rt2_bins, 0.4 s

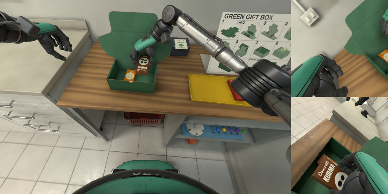R 567 10 128, -1 -1 -100, 11 99 -1, 51, tips 15 13 124, 21 79 125, 4 79 125, -12 79 122, -28 76 109. L 497 295 232, 22 -3 -98, -96 15 -22, 29, tips 15 -25 124, 21 -68 126, 4 -69 125, -12 -70 122, -27 -71 109. Base. Head 0 49. Camera 124 -1 480, 57 0 -82, 0 -100 0

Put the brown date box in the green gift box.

0 125 127 96 128 128 128 158 128 128 128 128 128 128 128 128 128 128 128 128 128 128 128 128 128 128 128 128 128 179 128 128 128 128 128 128 128 128 128 128 128 128 128 128 128 128 128 128 128 128
